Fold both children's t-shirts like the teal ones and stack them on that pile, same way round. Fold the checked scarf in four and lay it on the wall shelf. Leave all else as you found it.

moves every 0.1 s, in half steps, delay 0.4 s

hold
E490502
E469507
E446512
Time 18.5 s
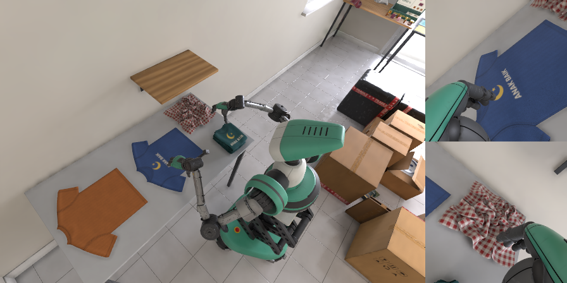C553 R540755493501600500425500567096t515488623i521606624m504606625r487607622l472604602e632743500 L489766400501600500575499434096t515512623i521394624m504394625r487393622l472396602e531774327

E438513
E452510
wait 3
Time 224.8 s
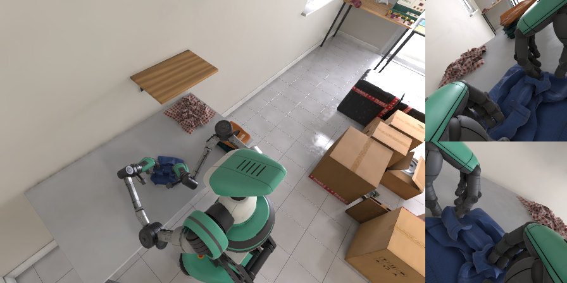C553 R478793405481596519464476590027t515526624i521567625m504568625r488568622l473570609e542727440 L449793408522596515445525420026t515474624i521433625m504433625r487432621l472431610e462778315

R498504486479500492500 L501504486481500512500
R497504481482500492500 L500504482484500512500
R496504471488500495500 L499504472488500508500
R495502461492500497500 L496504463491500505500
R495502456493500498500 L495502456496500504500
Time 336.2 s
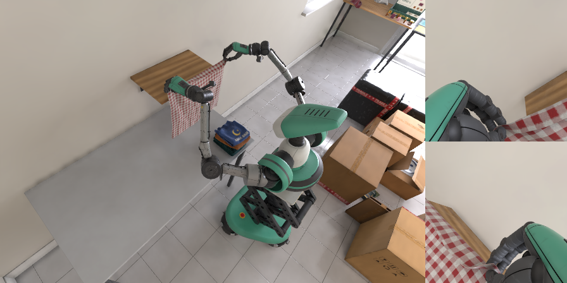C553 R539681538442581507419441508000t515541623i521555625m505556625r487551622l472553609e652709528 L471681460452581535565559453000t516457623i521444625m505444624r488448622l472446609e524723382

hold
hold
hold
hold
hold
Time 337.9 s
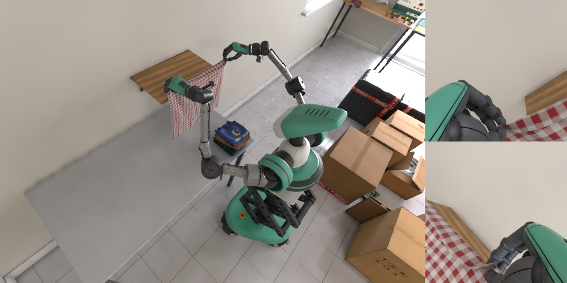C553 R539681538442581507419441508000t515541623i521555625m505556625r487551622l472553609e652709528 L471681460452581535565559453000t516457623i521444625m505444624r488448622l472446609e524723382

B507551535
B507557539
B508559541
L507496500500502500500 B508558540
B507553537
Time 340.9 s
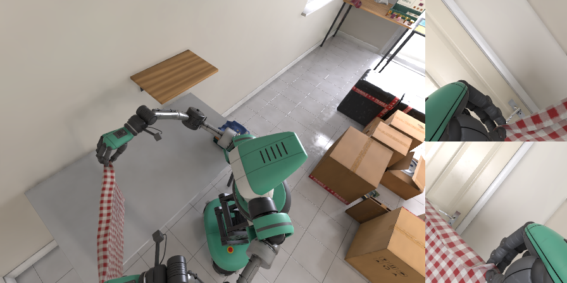C553 R425681344464581454450441436000t515541623i521555625m505556625r487551622l472553609e493709435 L455681246445581479575559530000t516457623i521444625m505444624r488448622l472446609e550723249

B509502556
B508502550
B507502543
B506502534
B504501526
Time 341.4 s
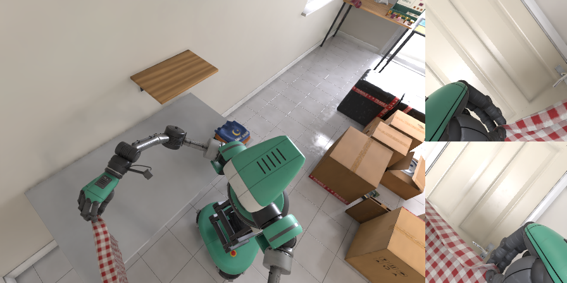C553 R432681299476581446468441426000t515541623i521555625m505556625r487551622l472553609e475709404 L485681211452581466565559548000t516457623i521444625m505444624r488448622l472446609e576723238

B503501518
B502500509
hold
hold
hold
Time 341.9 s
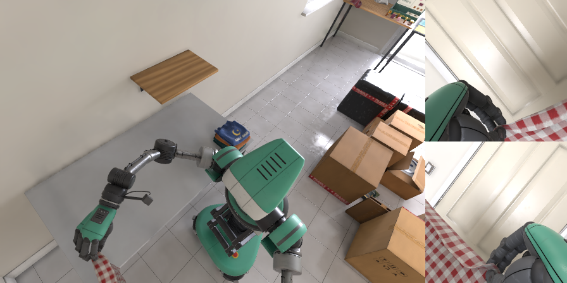C553 R438681279483581444477442422000t515541623i521555625m505556625r487551622l472553609e469709389 L502681198456581460559559555000t516457623i521444625m505444624r488448622l472446609e588723236

hold
hold
hold
hold
E497501
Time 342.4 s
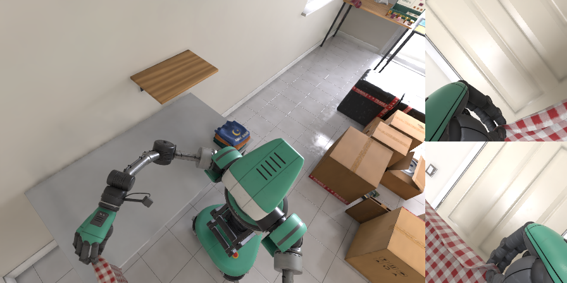C553 R439681278483581444477441422000t515541623i521555625m505556625r487551622l472553609e469709387 L503681197457581460559559555000t516457623i521444625m505444624r488448622l472446609e590723235

E479505
E448513
E417520
E397525
E398525
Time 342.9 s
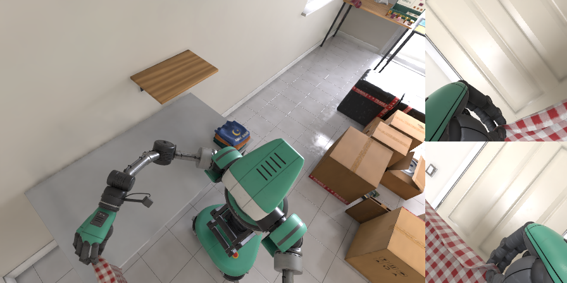C553 R439681278483581444477441422000t515541623i521555625m505556625r487551622l472553609e469709387 L503681197457581460559559555000t516457623i521444625m505444624r488448622l472446609e590723235

E420520
hold
hold
hold
hold
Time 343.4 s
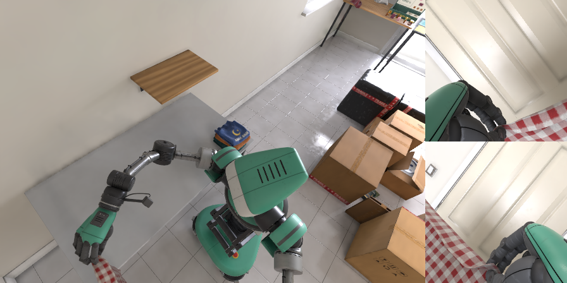C553 R439681278483581444477441422000t515541623i521555625m505556625r487551622l472553609e469709387 L503681197457581460559559555000t516457623i521444625m505444624r488448622l472446609e590723235

hold
hold
hold
hold
R492498515500502500500 L494500516
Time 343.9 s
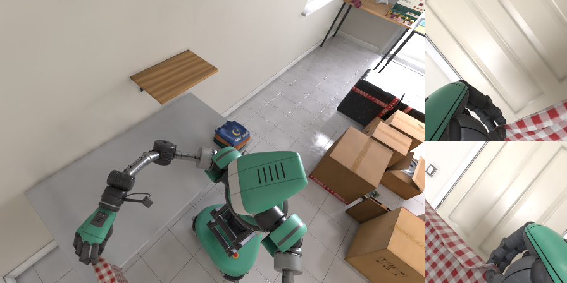C553 R439681278483581444477441422000t515541623i521555625m505556625r487551622l472553609e469709387 L503681197457581460559559555000t516457623i521444625m505444624r488448622l472446609e590723235

R481498530500504500500 L485500533500502500500
R471500549498506500500 L475498554
R464500563498506500500 L469498567500504500500
R461500568500506500500 L469498573
R463500567500508500500 L471500573498504500500
R467500565500508500500e501508548 L473502572498504502500
R467500565500508500500e503506547 L475502572500504502500
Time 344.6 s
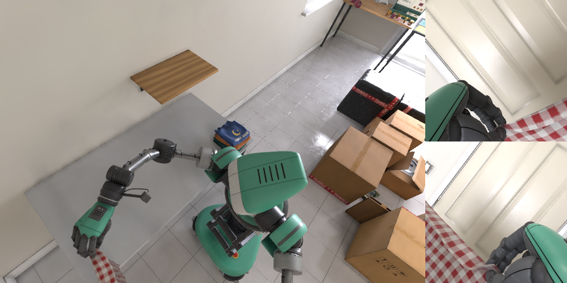C553 R434681285481581444475441424000t515541623i521555625m505556625r487551622l472553609e468711394 L499681205456581460559559555000t516457623i521444625m505444624r488448622l472446609e586723236

R467500567500508502500e504508545 L475500574
R469500567500508500500 L475500574500504500500
R469500567498508500500 L477500572
R471502565498506500500 L479502572500504500500e475488514
R473502566500506500500 L481502572500504500500e477488514
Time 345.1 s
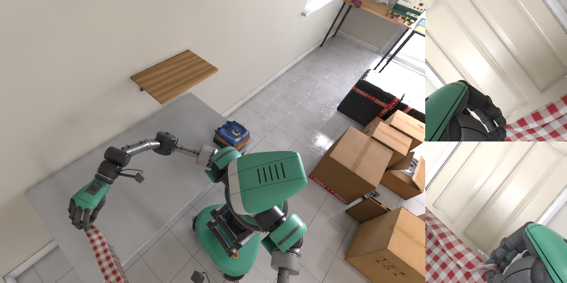C553 R425681302477580445470440426000t515541623i521555625m505556625r487551622l472553609e468713404 L492681223454580461560560552000t516457623i521444625m505444624r488448622l472446609e581723238

R475500566500508500500 L483502573500504500500
R475502566500508500500 L483502573500504500500
R475502566500508500500 L482502575500504500500
R477502566500508502500 L483502573498504500500
R479502566500508502500 L485502571498504502500
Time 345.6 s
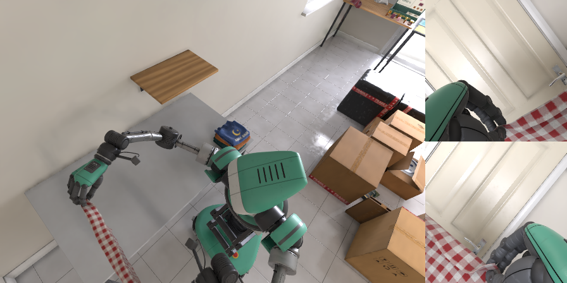C553 R416682322473579446465439429000t515541623i521555625m505556625r487551622l472553609e470717417 L485682245453580462562561550000t516457623i521444625m505444624r488448622l472446609e571720243

R479502566500508500500 L489504573500504502500
R481502566498506500500 L491504573500504500500
R483504565498506500500 L489504571500504500500e473484525
R483504567500506500500e519504532 L489504573500504500500e478482524
R485504567500506500500 L493504574500506502500e486470523
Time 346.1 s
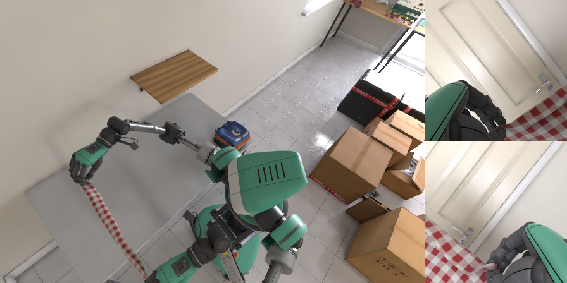C553 R410683338469579447460439432000t515541623i521555625m505556625r487551622l472553609e473719425 L481683263451579463563562547000t516457623i521444625m505444624r488448622l472446609e564718248

R487502567500506502500 L494504576500506502500e494462520
R489506567500506502500 L497506574500504500500e498450522
R489508569500506500500 L498506576500504500500e499448526
R489508569500506500500 L498506576500506502500e501450526
R491508567500504500500 L498508576500506500500e503450528
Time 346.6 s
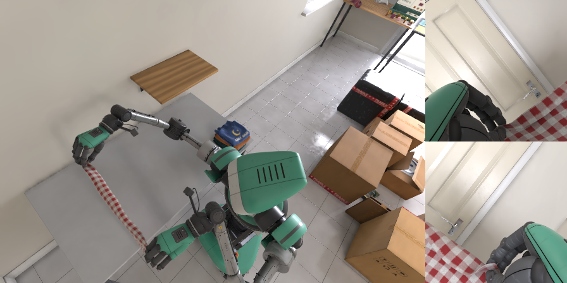C553 R405684358465578448456438435000t515541623i521555625m505556625r487551622l472553609e478721435 L478684285448578465564563544000t516457623i521444625m505444624r488448622l472446609e557710256

R495508568500504500500 L501508574500506500500e505446535
R495508570498506500500 L502508577e502450538
R497508570498506502500 L504508577500504502500e501450546
R497510570500506502500 L506510579500506502500e505450547
R499510568500506500500 L506510577500506500500e509452549
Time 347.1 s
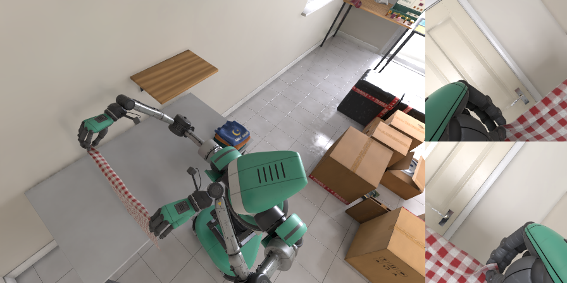C553 R402686375462578450454437438000t515541623i521555625m505556625r487551622l472553609e483723441 L477686304447578466566563541000t516457623i521444625m505444624r488448622l472446609e557699262

R499510566500506500500 L507508573500506500500e509454553
R501508554500504500500 L506508559e504470545
R502504538500502500500 L506504543e503478532
R502502520500502500500 L504504522500502500500e504488517
hold
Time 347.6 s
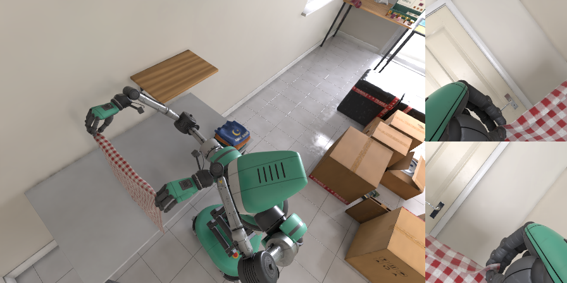C553 R401689396459577451450436441000t515541623i521555625m505556625r487551622l472553609e490726449 L478689327444577468567564538000t516457623i521444625m505444624r488448622l472446609e559683277

R500500498
hold
hold
hold
hold
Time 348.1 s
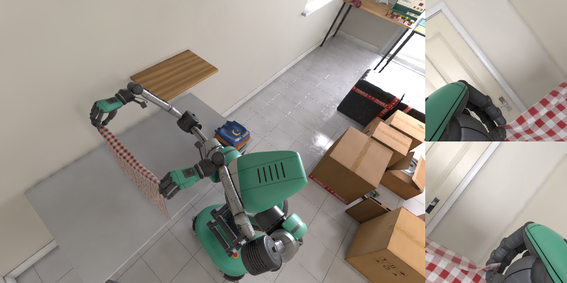C553 R401690404458577452449436442000t515541623i521555625m505556625r487551622l472553609e492726450 L479691335444577469567564537000t516457623i521444625m505444624r488448622l472446609e560680282

hold
hold
hold
hold
hold
